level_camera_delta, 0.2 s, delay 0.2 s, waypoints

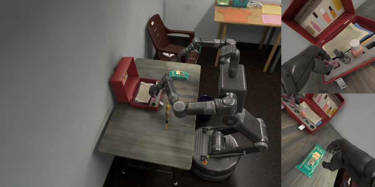R 351 1337 1763, 0 100 0, -100 0 3, 41, tips 15 19 124, 21 74 125, 4 75 125, -13 75 122, -28 77 110. L 64 1418 1404, -1 100 0, 97 0 -24, 12, tips 15 -31 125, 21 -58 126, 4 -59 126, -13 -52 122, -27 -53 109. Base. Camera 2257, -3 71 71, 100 4 0

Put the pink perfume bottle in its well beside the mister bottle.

R500499499500500500499t499500500i500500500m500500500r500500500l501501500 L500512500500500500488t501485496i500511496m500505498r500499500l500500500 B500500500
